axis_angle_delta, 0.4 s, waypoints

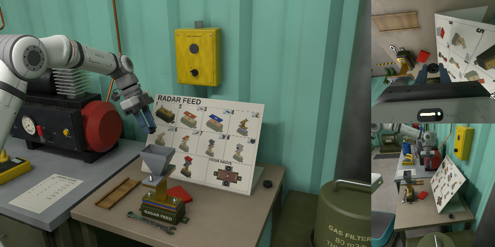R 668 123 199, 13 -39 -91, 96 29 1, 28. Camera 68 -677 612, 64 67 -38, 71 -71 -5

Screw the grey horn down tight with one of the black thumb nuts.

position: -2.3 -6.8 0.2; rotation: 0.00 0.00 -1.00 32.3; gripper: 1.8
